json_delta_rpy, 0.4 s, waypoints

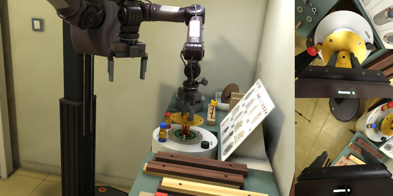R 323 -281 1158, 0 -1 -100, 58 82 -1, 110. L 464 27 942, 0 0 -100, 86 -51 0, 40. Base. Camera 833 -1193 1430, -40 86 -31, 90 44 6

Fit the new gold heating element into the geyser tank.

{"right": {"position": {"x": -0.5, "y": 0.0, "z": 0.0}}, "left": {"position": {"x": -0.3, "y": 0.1, "z": -42.0}, "grip": 0.00}}
